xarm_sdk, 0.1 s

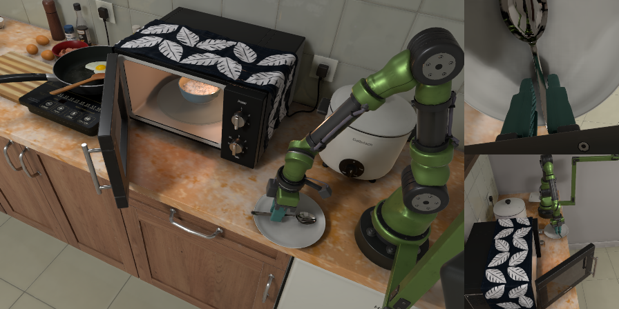R 281 94 29, 9 4 -100, -44 90 0, 16. Camera 149 651 768, 32 -65 -69, -87 -49 6
arm.set_servo_cartesian([280.8, 93.8, 28.6, 179.9, 5.7, -154.2])
arm.set_gripper_position(143)

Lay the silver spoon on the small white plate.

arm.set_servo_cartesian([280.8, 93.8, 28.7, 179.9, 5.6, -154.3])
arm.set_gripper_position(257)
